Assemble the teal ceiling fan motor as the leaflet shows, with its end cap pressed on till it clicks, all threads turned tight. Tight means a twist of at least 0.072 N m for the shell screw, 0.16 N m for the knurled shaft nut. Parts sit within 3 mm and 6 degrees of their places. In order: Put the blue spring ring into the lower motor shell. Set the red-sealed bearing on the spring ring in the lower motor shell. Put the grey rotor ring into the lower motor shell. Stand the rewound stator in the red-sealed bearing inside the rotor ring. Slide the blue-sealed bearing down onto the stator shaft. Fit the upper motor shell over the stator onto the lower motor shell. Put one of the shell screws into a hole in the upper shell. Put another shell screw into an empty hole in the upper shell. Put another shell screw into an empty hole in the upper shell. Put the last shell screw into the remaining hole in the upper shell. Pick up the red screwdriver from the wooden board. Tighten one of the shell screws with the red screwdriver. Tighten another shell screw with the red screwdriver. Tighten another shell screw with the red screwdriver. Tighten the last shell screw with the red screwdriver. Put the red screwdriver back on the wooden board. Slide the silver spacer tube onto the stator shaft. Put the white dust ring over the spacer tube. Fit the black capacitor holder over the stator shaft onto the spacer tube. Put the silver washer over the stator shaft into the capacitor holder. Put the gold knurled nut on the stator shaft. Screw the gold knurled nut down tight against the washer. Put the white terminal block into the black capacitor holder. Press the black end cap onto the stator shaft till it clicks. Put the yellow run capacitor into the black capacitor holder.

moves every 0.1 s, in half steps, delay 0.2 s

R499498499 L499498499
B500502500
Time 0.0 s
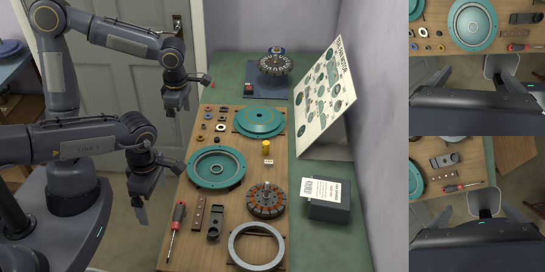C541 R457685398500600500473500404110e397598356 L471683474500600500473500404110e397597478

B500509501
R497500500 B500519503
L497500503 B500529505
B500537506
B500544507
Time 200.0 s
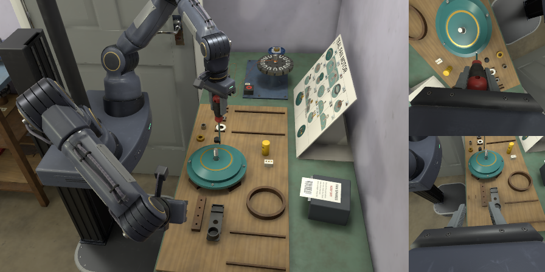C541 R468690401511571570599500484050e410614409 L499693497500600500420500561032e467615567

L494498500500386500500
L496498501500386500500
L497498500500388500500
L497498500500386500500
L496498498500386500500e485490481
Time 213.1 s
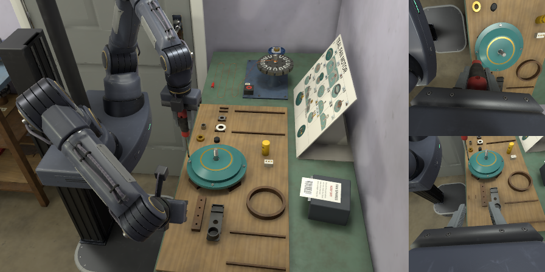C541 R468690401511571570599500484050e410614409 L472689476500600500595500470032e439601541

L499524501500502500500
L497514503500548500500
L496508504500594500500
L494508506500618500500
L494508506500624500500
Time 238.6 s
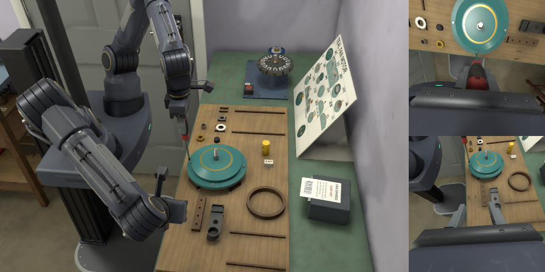C541 R468690401511571570599500484050e410615409 L472693477500600501499501400032e450605546

L501498501500388500500
L501500501500392500500
L501510501499416499500
L499518501499446499500
L500514503500474500500
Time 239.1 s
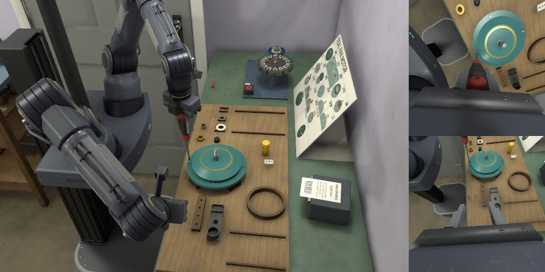C541 R468690401511571570599500484050e410615409 L473693476500600500584500445032e444603542

L500506503500490500500
hold
L497506503
L497506503500510500500
L496506504500550500500
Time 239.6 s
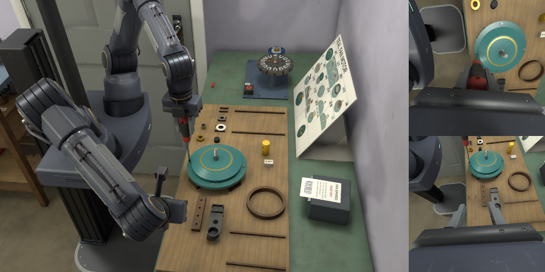C541 R468690401511571570599500484050e410615409 L473694476500600500595500469032e442602540

L496506504500594500500
L494506506500618500500
L494506506500622500500
L496506507500624500500e538514519
L497506508500624500500e541516519
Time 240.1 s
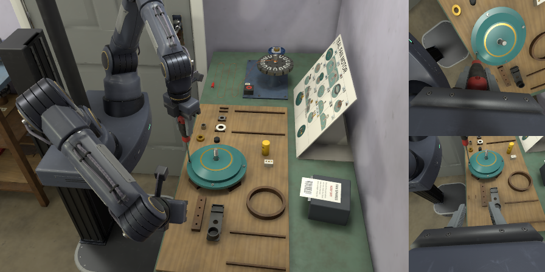C541 R468691401511571570599500484050e410615409 L472694476500600500566500425032e446603542

L498506507500622500500e538518519
L498506507500624500500
L500506508500622500500
L501506507500624500500
L501506507499622499500
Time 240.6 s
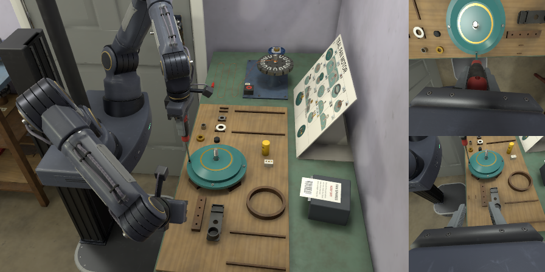C541 R468691401511571570599500484050e410615409 L471695477500600500464500407032e454607548

L503506506499622499500
L503506506499624499500
L504506504500624500500e541530514
L506506503500624500500
L504506502500624500500
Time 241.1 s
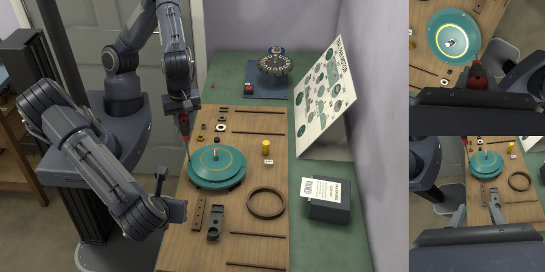C541 R468690401511571570599500484050e410615409 L472695478500600500401500488032e461611552

L504506502497624500500
L503506500497622500500
L503506500497626500500e535540508
L501506499499622499500
L501506499499624501500
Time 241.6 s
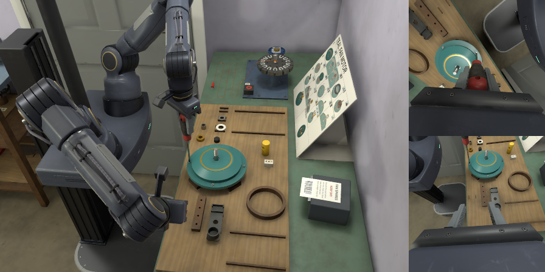C541 R468690401511571570599500484050e410614409 L473695478500600500444499583032e470618554

L500504497499612501500
L500496500499560501500
L499486501499498501500
L497484506497442500500e490484504
L496490507499408499500e483476502
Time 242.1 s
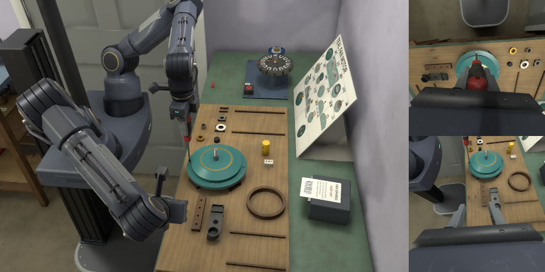C541 R468691401511571570599500484050e410615409 L474695477500600501531499595032e476626554

L496498507500392500500e479474498
L497498506500386500500
L496498504500386500500
L496498504500386500500
L494498503500388500500
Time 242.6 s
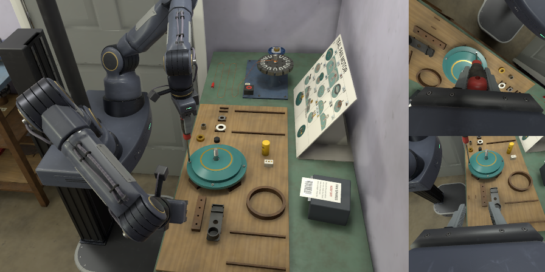C541 R468690401511571570599500484050e410614409 L473693478500600500456500590032e471619555

L494498503500386500500
L494498503500386500500e475480491
L494498503500386500500
L496498501500386500500
L494498500500386500500
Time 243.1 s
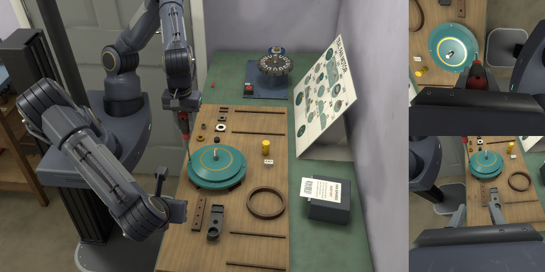C541 R468690401511571570599500484050e410615409 L472693478500600500400500509032e463612553

L496498498500388500500
L496498498500386500500
L497498497500386500500e476486484
L499498499500388500500
L500498497500386500500
